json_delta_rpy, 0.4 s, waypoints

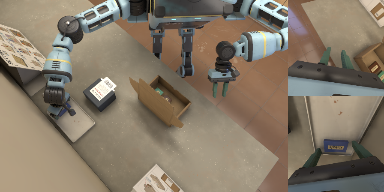R 511 -645 27, -10 -20 -98, 89 -45 0, 99. L 518 120 130, 64 1 -77, 2 -100 0, 34. Base. Camera 893 -263 1039, -39 3 -92, 5 100 1

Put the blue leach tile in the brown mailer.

{"right": {"position": {"x": -0.1, "y": -0.1, "z": -9.5}, "rotation": {"roll": 0.0, "pitch": 0.0, "yaw": 0.1}, "grip": 0.47}, "left": {"position": {"x": 0.3, "y": -0.3, "z": -0.2}}, "base": {"forward": 0.0, "left": 0.2, "turn_left": 0.0}}
